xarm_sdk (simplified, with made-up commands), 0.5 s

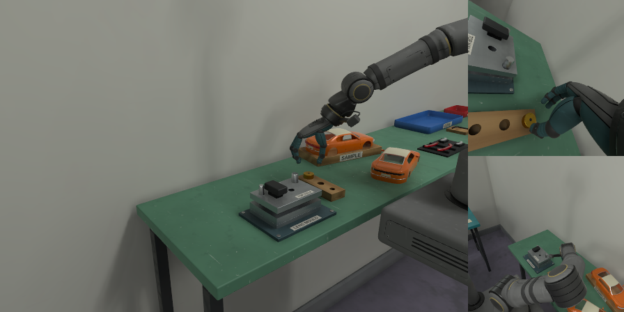R 439 103 75, -1 0 -100, 74 67 0, 40, tips 13 13 105, 20 66 105, 5 66 105. Base. Camera -155 762 413, 77 -54 -35, -58 -81 -2
arm.set_servo_cartesian([439.1, 102.9, 74.8, -179.8, -0.2, 132.2])
arm.set_gripper_position(423)
arm.move_thumb(12.6, 12.9, 104.6)
arm.move_index(19.7, 65.5, 105.3)
arm.move_middle(5.1, 65.7, 105.1)
base.move(0.0, 0.0, 0.0)

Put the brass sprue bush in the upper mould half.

arm.set_servo_cartesian([440.8, 100.6, 59.8, -179.8, -0.2, 131.4])
arm.set_gripper_position(424)
arm.move_thumb(12.6, 12.4, 104.6)
arm.move_index(19.6, 65.1, 105.2)
arm.move_middle(5.0, 65.8, 105.0)
base.move(-0.1, 0.1, 0.0)
